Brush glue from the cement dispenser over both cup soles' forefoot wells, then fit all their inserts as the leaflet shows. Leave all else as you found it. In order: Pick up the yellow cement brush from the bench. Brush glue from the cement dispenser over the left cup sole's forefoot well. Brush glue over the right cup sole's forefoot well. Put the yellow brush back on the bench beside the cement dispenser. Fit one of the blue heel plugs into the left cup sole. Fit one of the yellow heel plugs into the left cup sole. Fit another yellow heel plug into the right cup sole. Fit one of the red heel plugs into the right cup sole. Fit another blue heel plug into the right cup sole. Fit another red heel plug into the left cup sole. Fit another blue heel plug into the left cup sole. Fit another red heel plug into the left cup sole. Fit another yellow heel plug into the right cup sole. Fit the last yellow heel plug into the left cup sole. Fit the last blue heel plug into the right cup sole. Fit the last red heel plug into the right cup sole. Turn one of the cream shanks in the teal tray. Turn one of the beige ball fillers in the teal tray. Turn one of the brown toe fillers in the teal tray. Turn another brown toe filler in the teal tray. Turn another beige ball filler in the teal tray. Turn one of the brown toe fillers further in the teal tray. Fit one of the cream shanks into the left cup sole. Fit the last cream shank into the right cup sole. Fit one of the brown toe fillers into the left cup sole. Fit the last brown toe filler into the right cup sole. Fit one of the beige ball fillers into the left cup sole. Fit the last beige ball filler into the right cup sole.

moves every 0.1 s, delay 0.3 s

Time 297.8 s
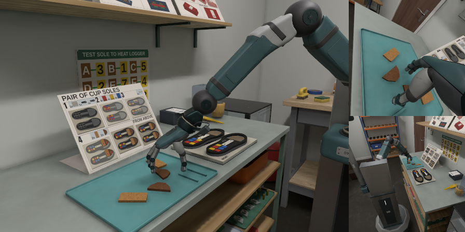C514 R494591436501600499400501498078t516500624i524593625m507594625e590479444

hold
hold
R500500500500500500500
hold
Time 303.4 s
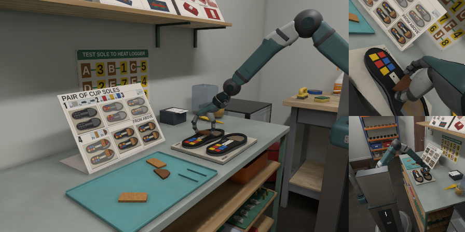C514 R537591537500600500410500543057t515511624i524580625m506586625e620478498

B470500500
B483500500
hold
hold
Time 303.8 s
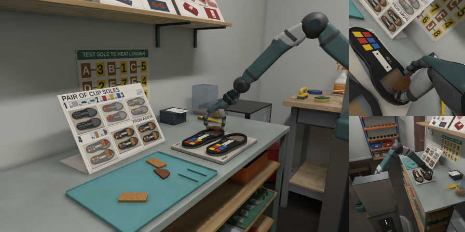C514 R550591553500600500410500543057t515511624i524580625m506586625e635478515

hold
hold
hold
hold
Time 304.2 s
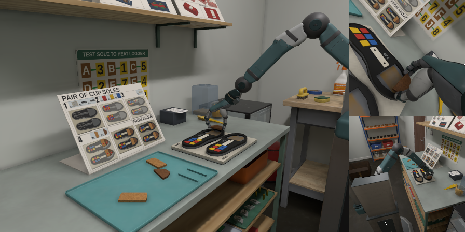C514 R551591554500600500410500543057t515511624i524580625m506586625e638478518

hold
hold
hold
hold
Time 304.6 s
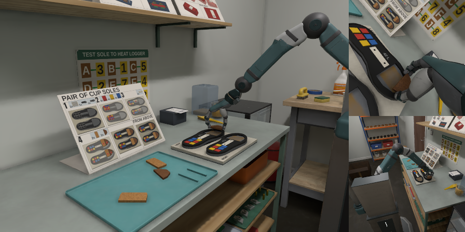C514 R552591555500600500410500543057t515511624i524580625m506586625e637478518

hold
R500500499501500502500
R499500497502499503500
R499500496502499504500
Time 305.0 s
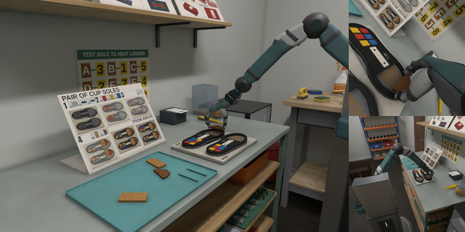C514 R552591555500600500410500543057t515511624i524580625m506586625e637478518

R499501496502499504500
R499501496502499504500
R499501496502499504500
R500503498
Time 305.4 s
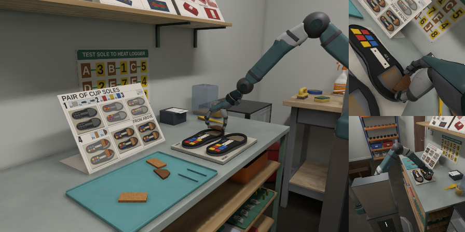C514 R551591554495600502409495542057t515511624i524580625m506586625e638478517

R500505499
R500506500
R500505500
hold
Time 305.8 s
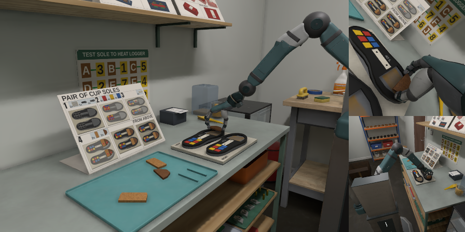C514 R551592553491599505409490541057t515511624i524580625m506586625e638478517

Rt500506500m500494499
Rt500502500m500498500
Rt500499500i500501500m500501500
Rt500497500i500504500m500503500
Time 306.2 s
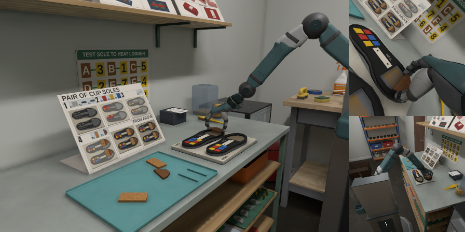C514 R551593553491600504409490541057t515511624i524580625m506586625e637478517

Rt500494500i500506500m500505500
Rt500492500i500511500m500507500
Rt500492500i500508500m500504500
Ri500504500m500499500
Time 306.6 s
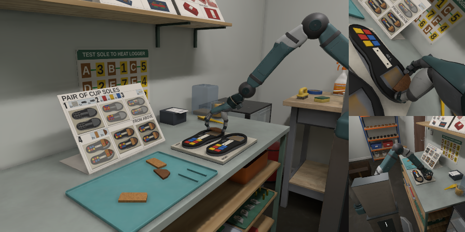C514 R551593553491600504409490541062t515509625i524583625m506589626e637479517

Rt500499500
Rt500501500
R500499500
R500492500
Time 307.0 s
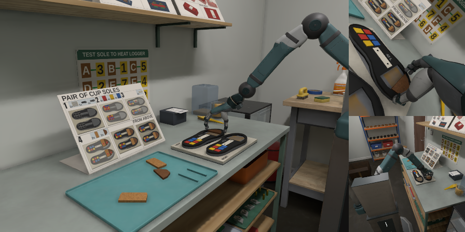C514 R551593553491600504409490541074t515502625i524591625m506592626e637479517

R500485502t500501500
R502482505500501501500
R504484507
R503490505500501500500
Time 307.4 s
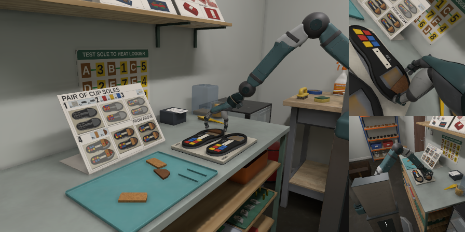C514 R551591553491599505409490541073t515502625i524591626m506590626e637478517

hold
hold
hold
hold
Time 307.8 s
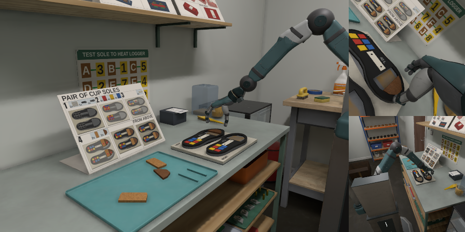C514 R552586555491599505410489542072t515503625i524591626m506590626e641475516

hold
hold
R507500505500501500500t500497500i500503500m500503500
R517501512500503499500
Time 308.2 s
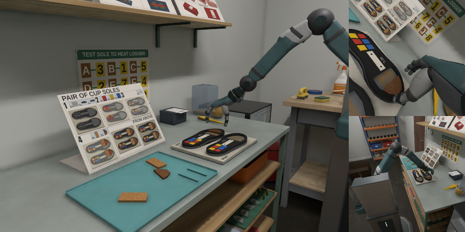C514 R552586555491599505410489542072t515503625i524591626m506590626e641475516

R531502522499507498500
R542503530498510498500
R549504535498511498500
R552504537498512497500
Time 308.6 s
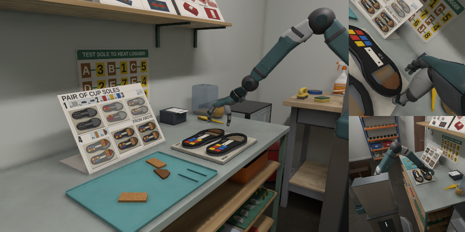C514 R556586558492600505411490545077t515501625i524593626m506593626e642474517

R553505539498513497500
R554505539498513497500
R553505538498513497500
R549504536498512497500
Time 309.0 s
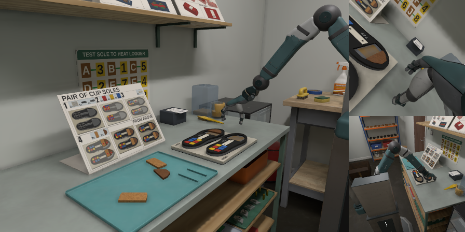C514 R577588572495600503420495560078t515500625i524593626m506593626e650471521

R538502529499510498500
R526502520499506499500
R515501510500503499500
hold
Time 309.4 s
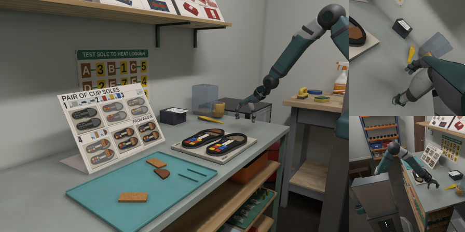C514 R597590586499600500432499573078t515500625i524593626m506593626e657469527

R502500502
hold
hold
hold
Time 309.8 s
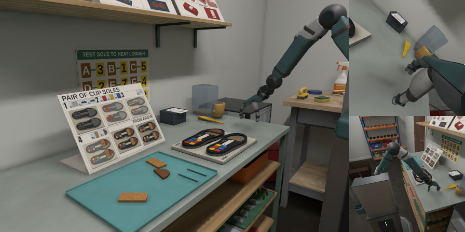C514 R602590590500600500435500576078t515500625i524593626m506593626e660469529

hold
B503500500
B509500500
B516500501
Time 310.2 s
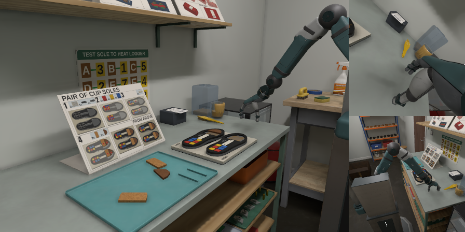C514 R602590590500600500435500576078t515500625i524593626m506593626e660469529

B523500501
B530500501
B537500501
B542500502
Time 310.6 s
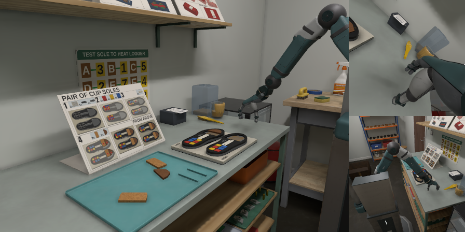C514 R599590587500600500435500576078t515500625i524593626m506593626e657469526

B548500502
B553500502
B558500502
B562500503
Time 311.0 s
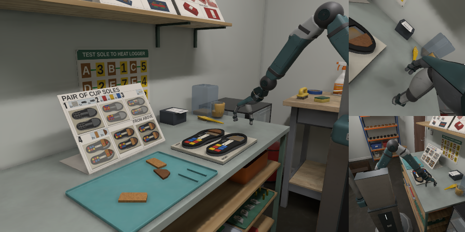C514 R588590574500600500435500576078t515500625i524593626m506593626e648469515

B566500503
B568500503
B571500503
B574500503
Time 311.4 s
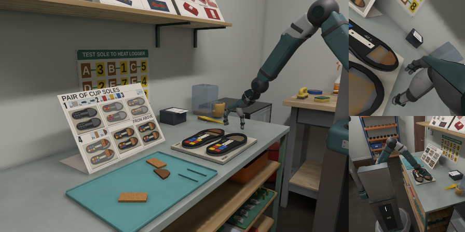C514 R569590552500600500434500575078t515500625i524593626m506593626e628469491

B575500503
B576500503
B576500503
B575500503
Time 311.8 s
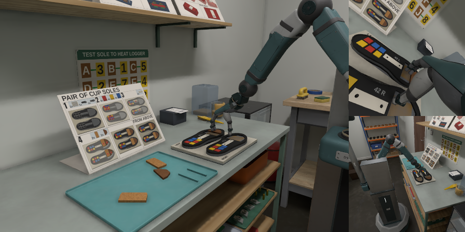C514 R551590531500600500434500575078t515500625i524593626m506593626e613469474

B574500503
B572500503
B569500503
B566500502
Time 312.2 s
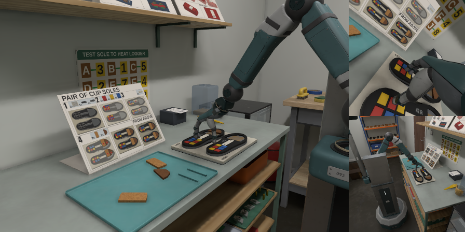C514 R528590502500600500433500574078t515500625i524593626m506593626e587469443

B563500502
B559500502
B554500502
B548500502
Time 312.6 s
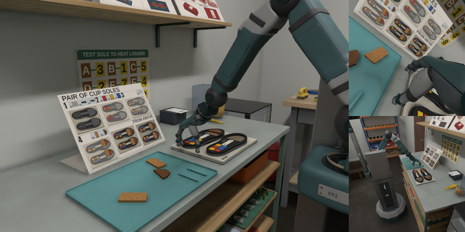C514 R512590483500600500433500574078t515500625i524593626m506593626e574469426

B543500502
B538500502
B531500501
B524500501
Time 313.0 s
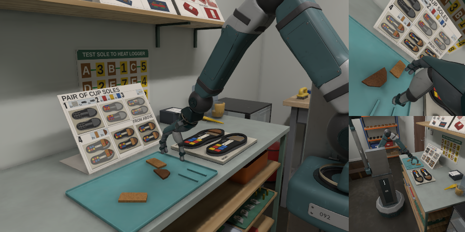C514 R496590463500600500432500573078t515500625i524593626m506593626e556469404

B517500500
B511500500
hold
hold
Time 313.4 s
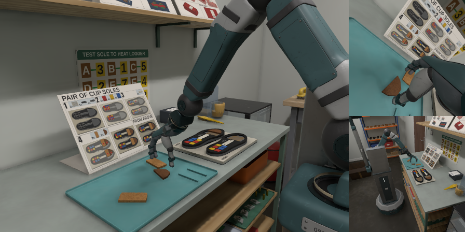C514 R490590455500600500432500573078t515500625i524593626m506593626e550469397

hold
hold
hold
hold
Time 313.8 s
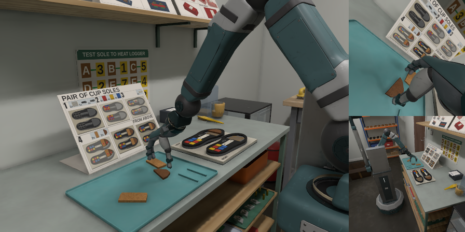C514 R488590453500600500432500573078t515500625i524593626m506593626e549469394

hold
hold
hold
hold
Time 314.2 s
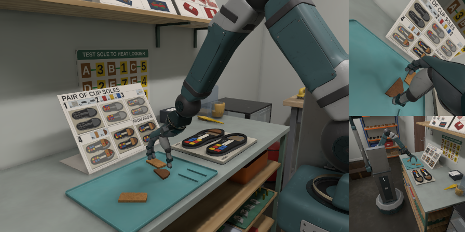C514 R488590453500600500432500573078t515500625i524593626m506593626e549469394

hold
hold
R501507499
R501514499
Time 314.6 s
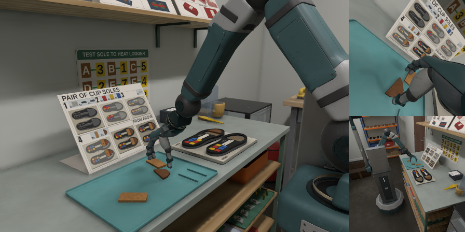C514 R488590453500600500432500573078t515500625i524593626m506593626e549469394

R501519499
R501520499
R501518499
R501514499t500505500i500495500m500494500
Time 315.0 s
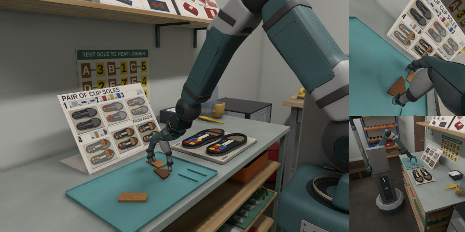C514 R489594453500600500432500573078t515500625i524593626m506593626e548470396

R500508499t500511500i500489500m500488500
Rt500511500i500489500m500488500
Rt500501500i500501500m500499500
Rt500506500i500499500m500499500
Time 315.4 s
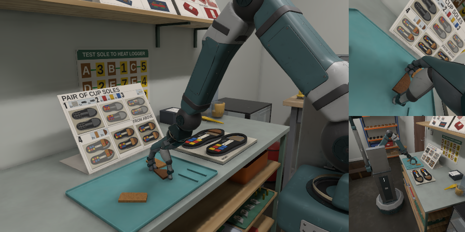C514 R489600453499600500432499573074t515502625i524591626m506592625e544474399

Rt501508500i499498500m500498500
Rm500497500
Rt500508500i500497500m500496500
Rt500508500i500497500m500495500
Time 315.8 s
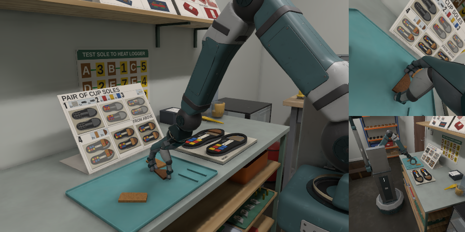C514 R489600453500600500432500573063t515507625i524586626m506585625e544474399

hold
R500502500
R500497500t500508500m500494500
R500490499
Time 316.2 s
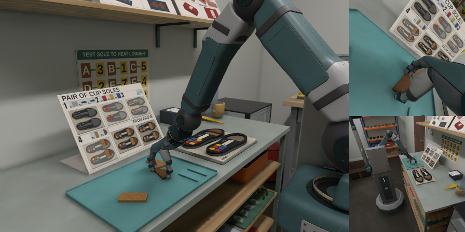C514 R489600453500600500432500573059t515509625i524583626m506585625e544474399

R498481493500499500500
R494477484500497500500
R487483466500492500500
R480492448500488499500
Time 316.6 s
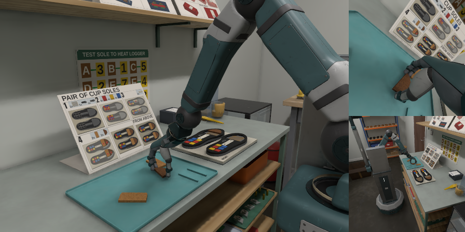C514 R489598452500600500432500573058t515510625i524582626m506585626e545473398

R476496438500486500500
R475497435500485500500
R476497435500485500500
R476497438499485500500
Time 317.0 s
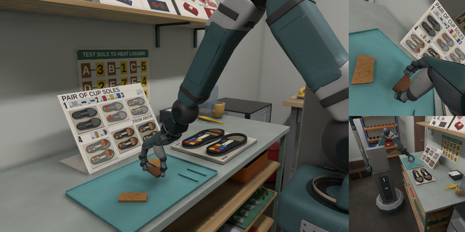C514 R483592437500600500423500564058t515510625i524582626m506585626e547468390

R481498451499488500500
R487499466499492500500
R493500481499496500500m501493498
R496500491
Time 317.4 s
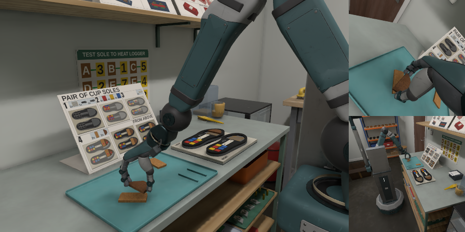C514 R474591412500600501411500546058t515510625i524582626m506585626e545465380

hold
hold
hold
hold
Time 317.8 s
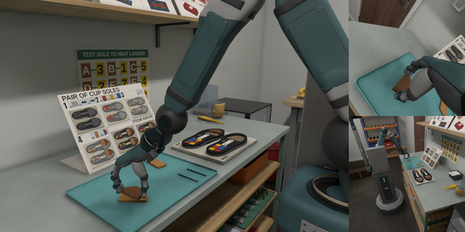C514 R472590406500600500409500541058t515510625i524581626m506585625e544465376

R500500500
hold
hold
B499500500
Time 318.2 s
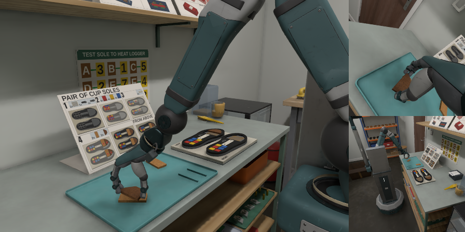C514 R472590405500600500409500541058t515510625i524581626m506585625e544465376

B494500500
B487500500
B479500499
B472500499
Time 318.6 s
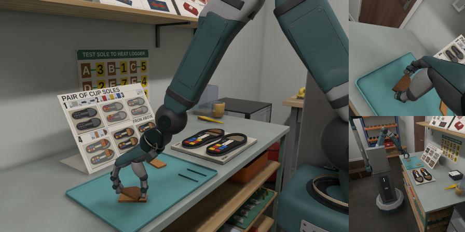C514 R472590405500600500409500541058t515510625i524581626m506585625e544465376

B466500498
B460500498
B453500497
B448500497
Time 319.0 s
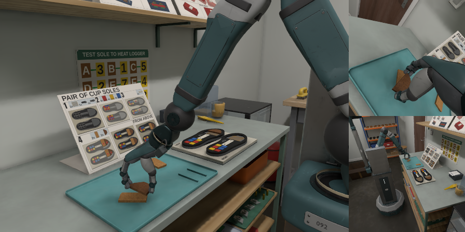C514 R478590413500600500409500541058t515510625i524581626m506585625e549465383

Rt499508499m500494500 B443500497
B438500497
B434500497
B431500497
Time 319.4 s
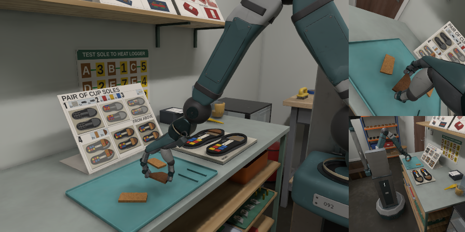C514 R493590432500600500409500542058t515510625i524581626m506585625e565465403

B429500497
B427500497
B425500496
B425501496
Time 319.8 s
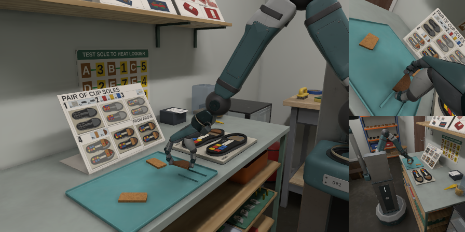C514 R509590452500600500410500543058t514511624i524581626m506585626e578465419

B425501496
B426500498
B427500499
B429500498
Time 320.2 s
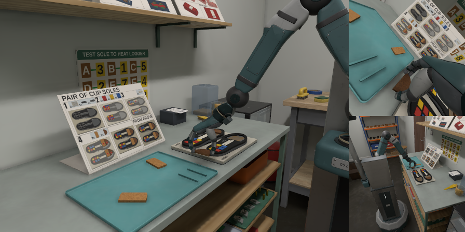C514 R529590478500600500410500544058t514511624i524581626m506585626e598465444

B432500497
B436500497
B440500497
B444500497
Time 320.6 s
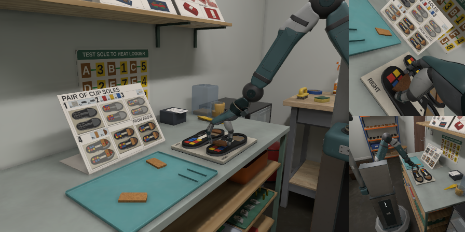C514 R549590502500600500410500544058t514511624i524581626m506585626e618465468

B450500498
B455500498
B461500498
B468500498
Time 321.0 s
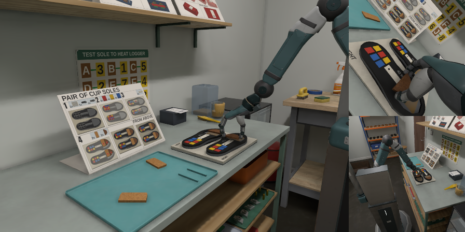C514 R565590522500600500411500545058t514511624i524581626m506585626e635465488

B475500499
B482500500
B489500500
hold
